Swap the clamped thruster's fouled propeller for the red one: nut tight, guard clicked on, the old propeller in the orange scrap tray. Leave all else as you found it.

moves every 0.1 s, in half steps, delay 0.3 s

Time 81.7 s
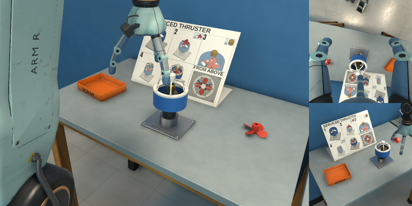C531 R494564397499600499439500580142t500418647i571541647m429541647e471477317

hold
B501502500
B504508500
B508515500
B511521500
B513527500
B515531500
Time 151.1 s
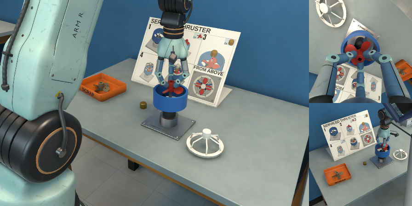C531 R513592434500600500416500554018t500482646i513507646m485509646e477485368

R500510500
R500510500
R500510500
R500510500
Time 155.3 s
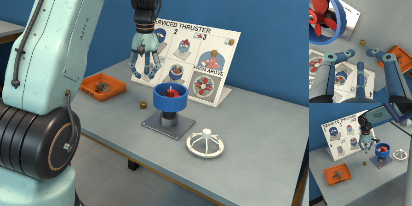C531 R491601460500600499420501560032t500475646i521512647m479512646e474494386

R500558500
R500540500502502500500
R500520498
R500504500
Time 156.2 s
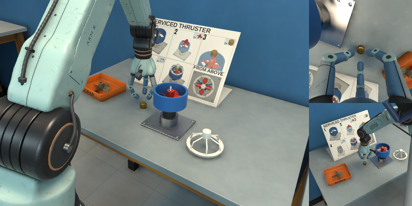C531 R491617460500600500421500562032t500475646i521512647m479512646e476501393

R500540500
R498534500
R498526500
R500512500
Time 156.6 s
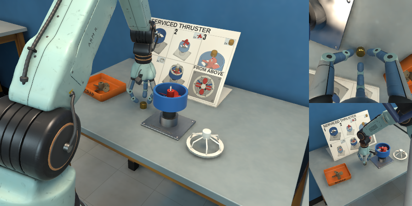C531 R491625461500600500421500562039t500473646i524513647m476514646e477504397

hold
R500500500
hold
Rt500504500i495498500m504498500
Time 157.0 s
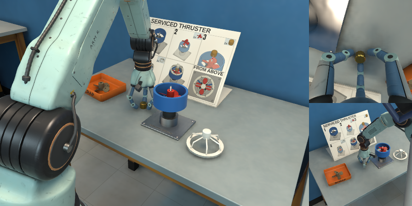C531 R491628461500600500421500562039t500473646i524514647m476514646e477506398

hold
Rt500504500i495498500m504498500
Rt500504500i496497500m504498500
Rt500504500i496497500m504498500
Rt500504500i496497500m504497500
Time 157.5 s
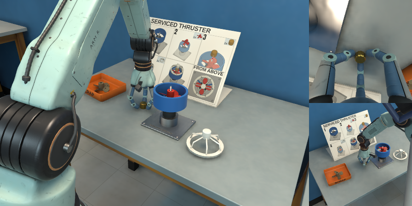C531 R491628461500600500421500562031t500476646i520512647m480512646e477506398

Rt500502500i495497500m504497500
Rt500499500i500500499m504497500
Rt500503499i495497498m503498499
Rt500509497i489494494m509495495
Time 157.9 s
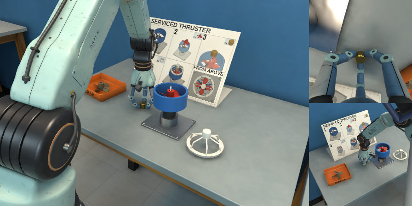C531 R491628461500600500421500562023t500479647i516509647m484509647e477506398

Rt500511495i486492493m512494493
hold
R500498500t500509496m511493494
R500482500
R500464500
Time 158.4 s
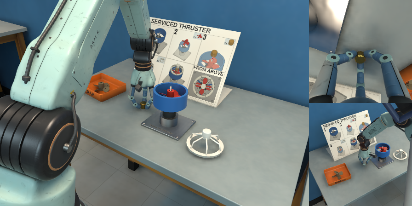C531 R491628461500600500421500562020t500482646i515508646m485509646e477506398

R500440500
R500418500500498500500t500510496i487493493m512493493
R500404500498486500500t500511495i485492492m514492492
R502402498498470500500t500512495i483491491m516491491
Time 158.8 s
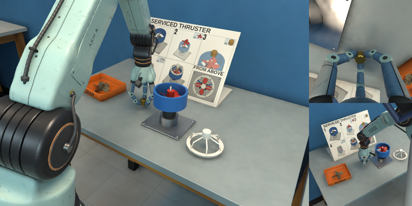C531 R491618461500600500421500561020t500481646i515508646m485509646e476502395

R508408492500452500500t500513494i482490490m516491490
R516422484500436500500i483491490
R531436465498422500500
R544452447498416498500
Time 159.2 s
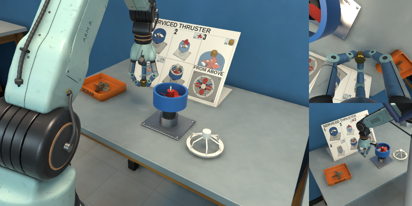C531 R491600460500600500410500543019t500481646i515508646m485509646e474494386

R556468434498410498500
R562478428498406500500
R560490430498416500500
R556498434498430498500
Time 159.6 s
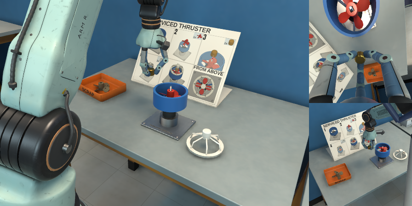C531 R501588449500600500402500480019t500482646i515508646m485509646e475488375

R541504451500452498500
R525508471500470500500
R514506486498486500500
R504502496498496498500
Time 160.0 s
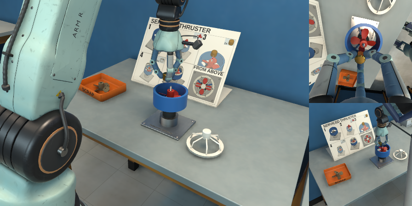C531 R512587436500600500425500434019t500482646i515508646m485509646e476485367

hold
hold
R500500500
R500504500
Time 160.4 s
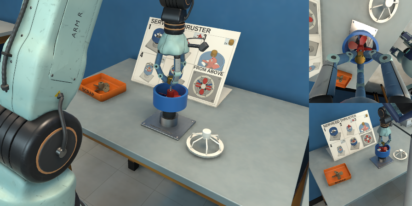C531 R514588434500600500429500429019t500482646i515508646m485509646e476485367

R500506498
R500508498
R500508500
R500510500
R500510500
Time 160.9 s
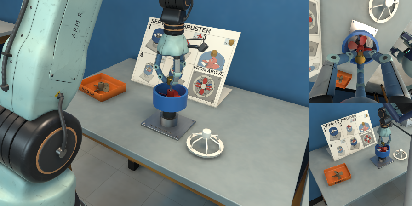C531 R514589434500600500429500429019t500482646i515508646m485509646e477485367

R500508500
R500508500
R500510500
R500510500
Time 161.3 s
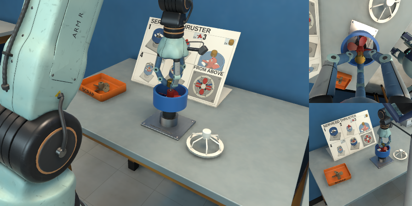C531 R514591434500600500429500429019t500482646i515508646m485509646e477485368

R500510500
R500508500
R500510500
R500512500
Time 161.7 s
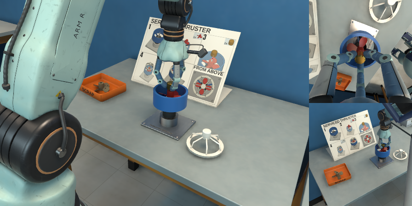C531 R514594434500600499429500429019t500481646i515508646m485509646e478486369

R500498500
hold
hold
hold
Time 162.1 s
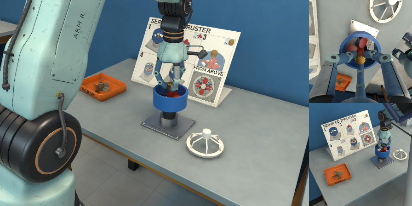C531 R514594434500600500429500429019t500482646i515508646m485509645e478486369

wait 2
R498500500502534500500t500513494i484492492m516490492
R498500500502568502500
R500500500500588502500
R500502500500598500500
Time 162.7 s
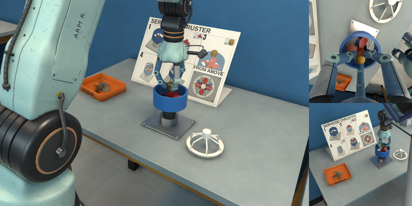C531 R514594434500600500422500437019t500482646i515508646m485509645e478486368

R500502500500602500500
R500502500500604502500
R500502500500604502500
R500502498500604500500
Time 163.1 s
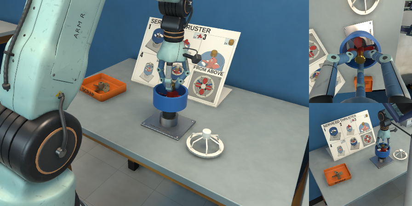C531 R514594434500600500400500494019t500482646i515508646m485509646e478486369

R500502498500604500500
R500502500500604500500
R500502498500604500500
R500502498502604500500
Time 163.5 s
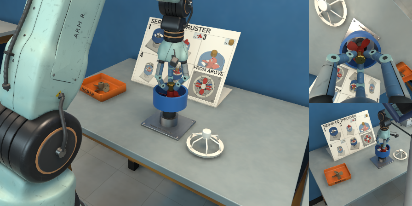C531 R514594434500600500433500574019t500482646i515509646m485509646e478486369

R500502498502602502500
R500502498500602502500
R500502498500604502500
R500502498500604500500t500511495i484492491m515489491
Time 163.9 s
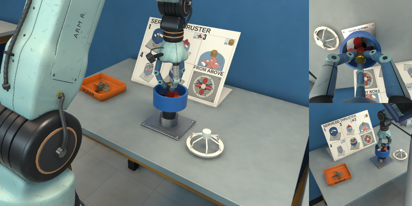C531 R514594434500600500496500600019t500482646i515509646m485509646e478486368

R500502498500604500500
R500502498500602502500
R500502498500604502500
R500502498500604500500
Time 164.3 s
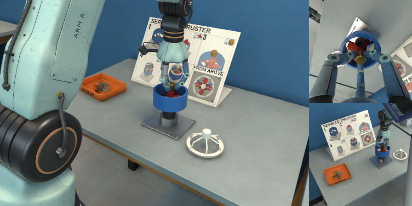C531 R514594434500600500568500573019t500483646i515509646m485510646e478486369

R500502498500606500500
R500502498500604500500
R500502498500602500500
R498502498502604500500
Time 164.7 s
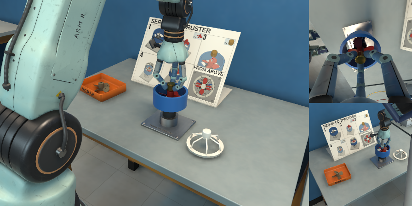C531 R514594434500600500600500502019t500482646i515509646m485509646e478486369

R498502498502604500500i483493491
R498502498500606502500
R498502498500602502500
R498502498500602500500
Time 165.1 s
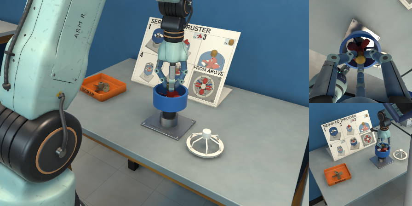C531 R514594434500600500572500430019t500482646i515508646m485509646e478486369

R498502498500592500500
R498502498500578500500
R498502498500546500500
hold
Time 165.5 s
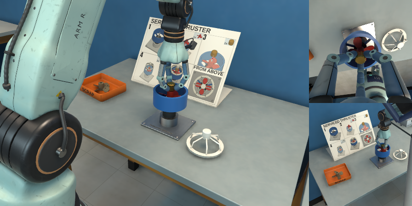C531 R514594434500600500494500400019t500482646i515508646m485509646e478486369

hold
R498500500t500509496i487496494m511493494
R498498500500494502500t500503498i496498498m504497498
R498498500500466502500t500499500i501500500m499500500
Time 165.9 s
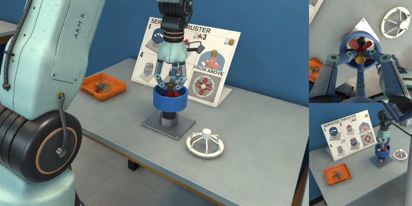C531 R514594434500600500474500403019t500482646i515508646m485509646e478486369

R498498500500434500500t500497500i502501500m497502500
R498500500500410498500t500496500i503502500m496502500
R500500500500400498500m497502500
R500500500500396500500t500499500
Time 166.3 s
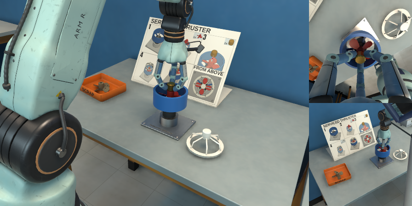C531 R514594434499600500499500400024t500479646i517510647m483509646e478486369

R500500500500396500500
R500500500500396500500
R500500500500394500500t500499500i502501500m499501500
R500500500500394500500
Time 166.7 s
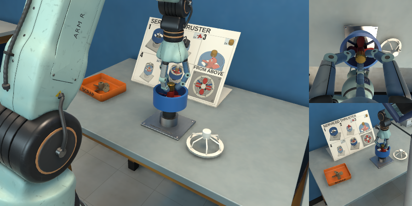C531 R514594434500600500562500422029t500477646i519511647m480511646e478486369

R500500500500396498500
R500500500500396498500
R500500500500396500500
R502500500500396500500m499500500
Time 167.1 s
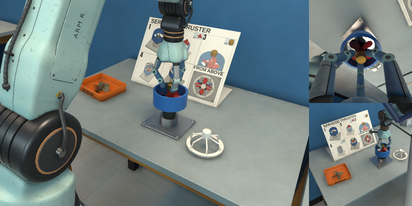C531 R514594434500600500600500501032t500476646i521512647m480512646e478486368

R502500500500396498500
R500500500500394498500
R498500500498394500500
R500500500498396500500
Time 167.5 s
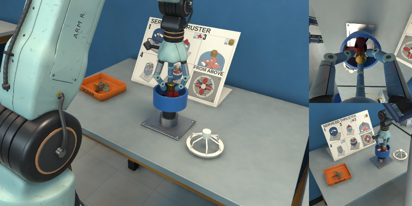C531 R514594434500600501569500572032t500476646i521512647m479512646e478486368

R500500502500394498500
R500500500500394498500
R500500500500396498500
R500500500500394500500
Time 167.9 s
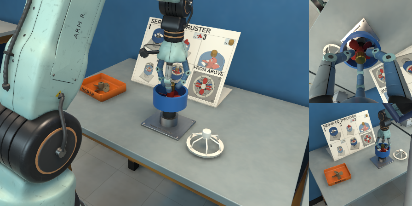C531 R514594434499600500506500600032t500476646i521512647m479512646e478486369

R500500500500394500500
R500500500500396498500
R500500500500394498500
R500500500500394498500
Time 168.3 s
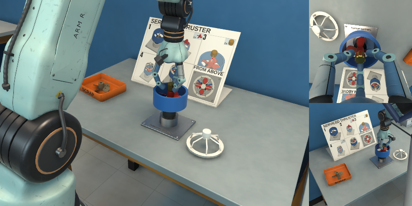C531 R514594434499600501425499566032t500476646i521512647m479512646e478486369

R500500500500396498500
R500500500500396498500
R500500500500396498500
R500500500498406500500
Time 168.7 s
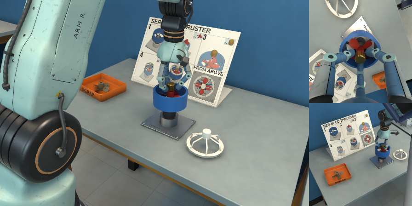C531 R514594434500600501400500502032t500476646i521512647m479512646e478486368

R500500500498424500500
R500500500500454500500
R500500500502484500500
hold
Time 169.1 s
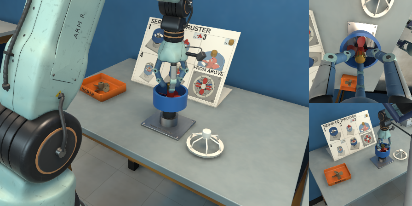C531 R514594434499600500429499430032t500476646i521512647m479512646e478486369

hold
Rt500504500i496498500m504498500
hold
Rt500504500i495498500
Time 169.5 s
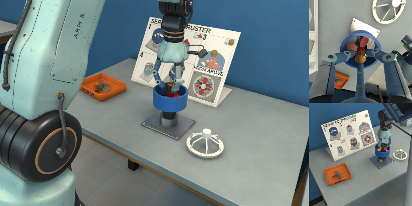C531 R514594434499600501434500425032t500476646i521512647m479512646e478486369

Rt500504500i495497500m504498500
Rt500502500i495497500
Rt500499500i500500499m504498500
Rt500503499i496497498m503499499
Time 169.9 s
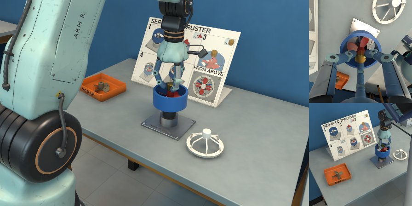C531 R514594434499600501434500425023t500480646i517510647m483510646e478486369

Rt500508497i489494495m508495496
Rt500511496i486492493m511494494
hold
R500500500500504500500t500509496
R500500500500532500500
R500500500500566500500
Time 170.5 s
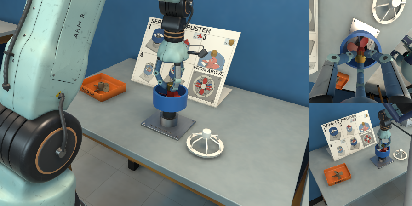C531 R514594434499600501434500425020t500482646i515509647m485508646e478486369

R500500498500588500500
R500500498500600502500t500509496i487492493m511494494
R500500500500604502500t500511495i485491492m513493493
R500500500500608502500t500512494i484490491m514493492
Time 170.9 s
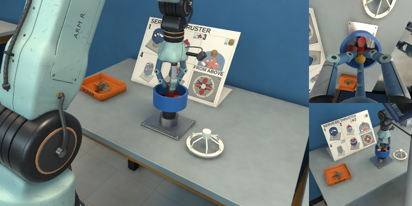C531 R514594434500600501409500460020t500482646i515509647m485508646e478486368

R498500498500606502500t500513494i483490490m515492491
R498500498500604502500
R498500498500604502500i484490491
R498498498500604500500
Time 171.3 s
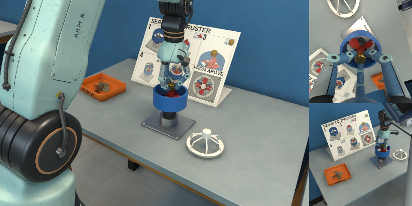C531 R514594434499600501407499538019t500482646i515509647m485508646e478486369

R498498500500606502500
R498500500500606502500
R498500500500606502500
R498500500500606502500
